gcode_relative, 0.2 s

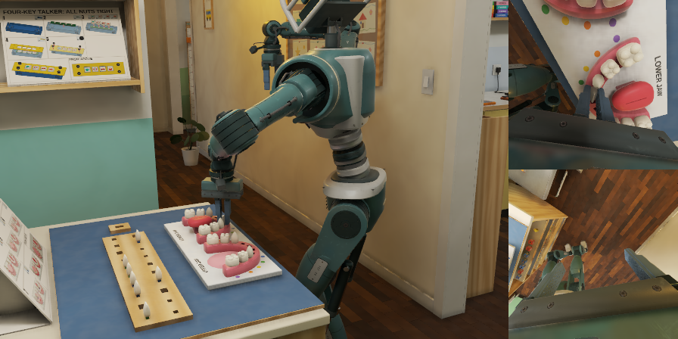R 335 -345 1165, 0 0 -100, 0 -100 0, 110. L 274 281 844, 1 -1 -100, 99 16 1, 12. Base. Camera -327 1579 1371, 35 -90 -26, -93 -36 -2

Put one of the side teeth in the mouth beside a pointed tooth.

T2 G91 G1 X0.2 Y-0.1 Z-2.1 A0.0 B0.0 C0.0 S7.8
